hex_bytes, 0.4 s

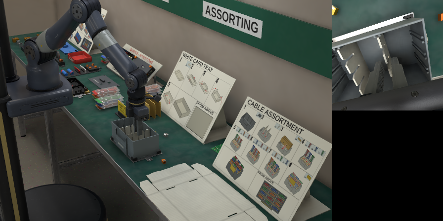R -117 911 1678, 0 100 0, 51 0 -86, 16. Base. Camera 1000, 0 44 90, 100 0 0

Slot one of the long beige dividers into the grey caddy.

8C3686693804801646DA4800800800
